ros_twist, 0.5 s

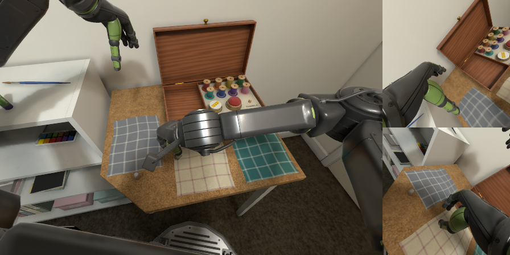R 338 108 82, 0 0 -100, 67 75 0, 33, tips 15 23 124, 24 70 126, 6 71 126, -10 40 66, -21 39 59. L 499 252 285, 0 0 -100, -100 0 0, 96, tips 15 12 123, 21 -106 124, 4 -106 125, -13 -107 122, -28 -104 102. Base. Head 9 52. Camera 97 13 514, 61 9 -79, 15 -99 0

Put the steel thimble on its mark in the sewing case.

right_twist: {linear: {x: -0.100, y: 0.162, z: -0.031}, angular: {x: 0.00, y: 0.00, z: 0.33}}
right_gripper: {position: 0.033}
right_thumb: {thumb_x: 0.000, thumb_y: 0.000, thumb_z: 0.000}
right_index: {index_x: 0.000, index_y: 0.000, index_z: 0.000}
right_middle: {middle_x: 0.000, middle_y: 0.000, middle_z: 0.000}
right_ring: {ring_x: 0.000, ring_y: 0.000, ring_z: 0.000}
right_little: {little_x: 0.000, little_y: 0.000, little_z: 0.000}
left_twist: {linear: {x: 0.000, y: 0.000, z: 0.000}, angular: {x: 0.00, y: 0.00, z: 0.00}}
left_gripper: {position: 0.096}
left_thumb: {thumb_x: 0.000, thumb_y: 0.000, thumb_z: 0.000}
left_index: {index_x: 0.000, index_y: 0.000, index_z: 0.000}
left_middle: {middle_x: 0.000, middle_y: 0.000, middle_z: 0.000}
left_ring: {ring_x: 0.000, ring_y: 0.000, ring_z: 0.000}
left_little: {little_x: 0.000, little_y: 0.000, little_z: 0.000}
cmd_vel: {linear: {x: 0.000, y: 0.000}, angular: {z: 0.000}}
head: {pan: 0.00, tilt: 0.00}
